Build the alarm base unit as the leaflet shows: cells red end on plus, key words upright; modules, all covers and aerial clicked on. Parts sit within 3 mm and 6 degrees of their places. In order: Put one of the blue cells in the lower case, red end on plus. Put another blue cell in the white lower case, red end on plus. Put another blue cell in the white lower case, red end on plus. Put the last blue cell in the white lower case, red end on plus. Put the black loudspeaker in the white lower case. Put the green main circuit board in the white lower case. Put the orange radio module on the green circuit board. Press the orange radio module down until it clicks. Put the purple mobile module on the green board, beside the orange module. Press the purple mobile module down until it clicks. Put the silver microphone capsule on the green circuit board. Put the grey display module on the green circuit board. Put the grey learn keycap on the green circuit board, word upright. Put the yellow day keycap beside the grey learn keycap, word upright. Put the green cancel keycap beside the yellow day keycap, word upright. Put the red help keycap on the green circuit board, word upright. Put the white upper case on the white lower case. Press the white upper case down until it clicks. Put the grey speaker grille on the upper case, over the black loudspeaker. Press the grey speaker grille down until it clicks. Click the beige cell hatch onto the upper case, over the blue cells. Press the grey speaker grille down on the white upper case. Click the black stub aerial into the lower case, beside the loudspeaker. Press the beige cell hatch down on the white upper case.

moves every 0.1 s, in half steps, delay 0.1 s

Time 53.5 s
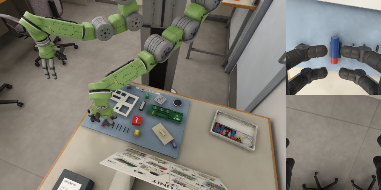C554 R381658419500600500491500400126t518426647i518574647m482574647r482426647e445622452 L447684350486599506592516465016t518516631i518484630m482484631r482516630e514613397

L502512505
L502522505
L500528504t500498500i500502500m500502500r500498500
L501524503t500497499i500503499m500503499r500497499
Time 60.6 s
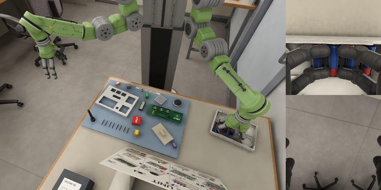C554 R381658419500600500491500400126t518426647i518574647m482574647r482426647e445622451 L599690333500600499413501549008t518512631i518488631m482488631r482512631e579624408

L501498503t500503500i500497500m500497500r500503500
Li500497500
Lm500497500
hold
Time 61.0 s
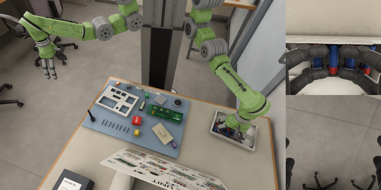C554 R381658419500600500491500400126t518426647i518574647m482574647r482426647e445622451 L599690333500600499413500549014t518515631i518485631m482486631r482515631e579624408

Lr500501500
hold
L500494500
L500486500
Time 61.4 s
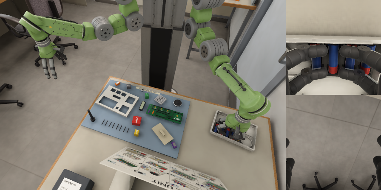C554 R381658419500600500491500400126t518426647i518574647m482574647r482426647e445622451 L599690333500600499413500549015t518515631i518484631m482484631r482515631e579624408

L502482501
L501482503
L502484505503500499500t500494500i500506500m500505500r500495500
L502492505508500497500
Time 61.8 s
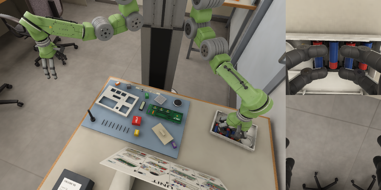C554 R381658419500600500491500400126t518426647i518574647m482574647r482426647e445622451 L599687333500600499413500549015t518515631i518484631m482484631r482515631e579623408

L505498509515500491500m500505500r500495500
L507502514523500488500t500496500i500506500m500505500r500494500
L507502514523500488500i500506500m500505500r500495500e497494466
Re498498499 L506504511517500490500t500496500m500505500r500494500e498506475
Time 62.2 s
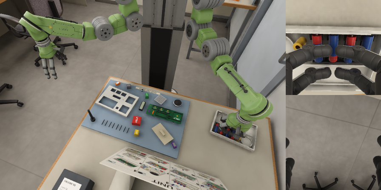C554 R381658419500600500491500400126t518426647i518574647m482574647r482426647e445622451 L600686335506599512413500549001t518508631i518492631m482491631r482509631e579620404

L503506508511500494500t500500499i500502499m500501499r500498499
L500506504t500495496i500508495m500508495r500492495
L500506504t500497498i500505497m500504497r500496497
hold
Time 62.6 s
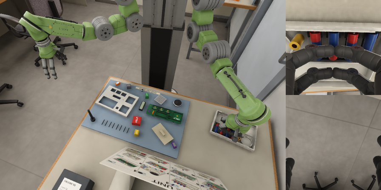C554 R381658419500600500491500400126t518426647i518574647m482574647r482426647e445621451 L601688337510598519413500549000t518507630i518495631m482493630r482505630e579621400

L503500503t500498499
L504500506
L504500506
L504500506t500498499i500503498m500503499
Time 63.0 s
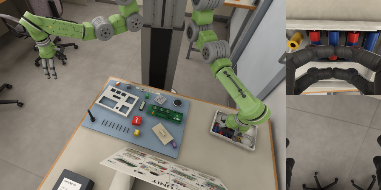C554 R381658419500600500491500400126t518426647i518574647m482574647r482426647e445621451 L601688337510598519413500549000t518507631i518495631m482493630r482506630e579621401

L502500505
L502500505t500499499r500497499
hold
Li500503498r500498498
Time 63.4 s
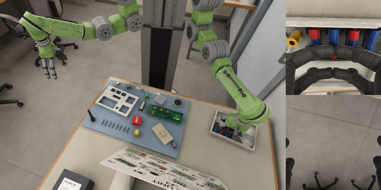C554 R381658419500600500491500400126t518426647i518574647m482574647r482426647e445621451 L602689338510598518413500549000t518507631i518495631m482493631r482506631e579622402

Lm500503498
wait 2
L499492502t500496497i500506496m500506496r500493496
L497484501t500490493i500515489m500515490r500484490
L484476497497506501500t500484489i500523482m500522483r500477483
L465472491497512501500t500485489r500478483
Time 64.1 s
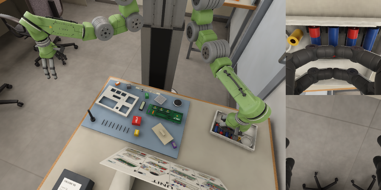C554 R381658419500600500491500400126t518426647i518574647m482574647r482426647e445621451 L601687338510598518413500549000t518507630i518495630m482494630r482505630e579621402

L438476482497518501500t500493494i500513490m500513490r500487490
L416482472497526503500t500509500i500493499m500494499r500507499
L399490467496532505500t500521502i500478501m500479501r500522501
L389496465496534505500t500521503i500476502m500478502r500523502
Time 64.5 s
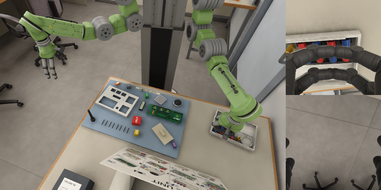C554 R381658419500600500491500400126t518426647i518574647m482574647r482426647e445621451 L589682334511598515420500560000t518508629i518496628m482494628r482505629e574619402

L386498466496534505500r500517502
L388498467495534507500t500505501m500493501
L395498476495534507500
L405498492497536507500
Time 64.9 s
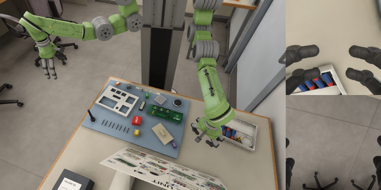C554 R381658419500600500491500400126t518426647i518574647m482574647r482426647e445621451 L564682326511599509438500579040t518528632i518473630m482473630r482527631e565618397

L429496524497536507500t500500499
L454496556497534507500
L476498590497534507500
L491498612499536508500
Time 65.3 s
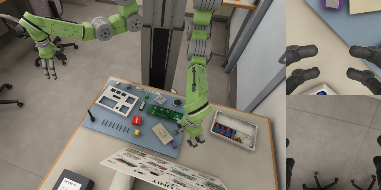C554 R380658419500600500491500400126t518426647i518574647m482574647r482426647e445621452 L547681330509600504461500592041t518528631i518472630m482472631r482528631e560620403

L499500624499536508500
L499500624501534507500
L500502620502534505500
L501504614504532506500
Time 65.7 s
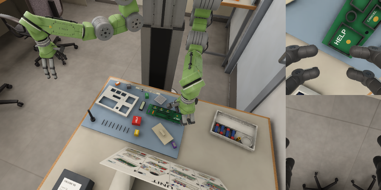C554 R381658419500600500491500400126t518426647i518574647m482574647r482426647e445621451 L545681355504600499487501599041t518528631i518472630m482472631r482528631e565626429

L502506597505526504500
L501510572503520503500
L502512545503512503500
L501510522
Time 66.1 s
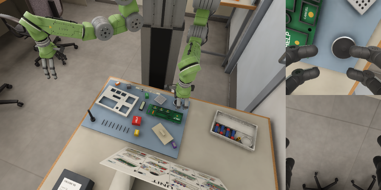C554 R381658419500600500491500400126t518426647i518574647m482574647r482426647e445621451 L545682375501600499508501600041t518528631i518472630m482472631r482528631e570630448

hold
hold
L504500502
L503500503500502500500
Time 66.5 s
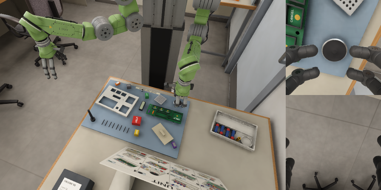C554 R381658419500600500491500400126t518426647i518574647m482574647r482426647e445621451 L545683378500600500510500600041t518528631i518472630m482472631r482528631e571630450

hold
L502500501500500500500
hold
hold
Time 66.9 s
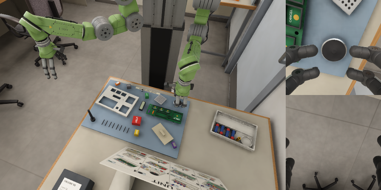C554 R381658419500600500491500400126t518426647i518574647m482574647r482426647e445621451 L545684378500600500511500599041t518528631i518472630m482472631r482528631e571630450

L501506503
L500514504
L500524504
L499530502t500498500i500502500m500502500r500498500
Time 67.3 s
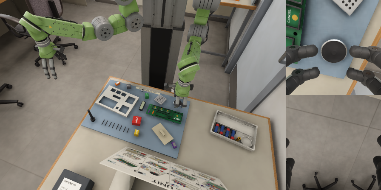C554 R381658419500600500491500400126t518426647i518574647m482574647r482426647e445621451 L545685378500600500511500599041t518528631i518472630m482472631r482528631e571631450

L502526501t500497499i500503499m500503499r500497499
L501518503t500498500i500502500m500501500r500499500
L501508503t500498499i500502499m500503499r500497499
Lt500500501i500500501m500500501r500500501
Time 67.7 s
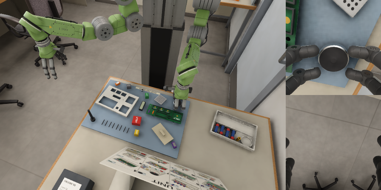C554 R381658419500600500491500400126t518426647i518574647m482574647r482426647e445621451 L544691378500600500510500599036t518526630i518474630m482474630r482526630e571633450

L502500501t500501500
Lt500496500i500504500m500505500r500496500
Li500505500r500495500
Lt500495500i500505500m500505500r500495500
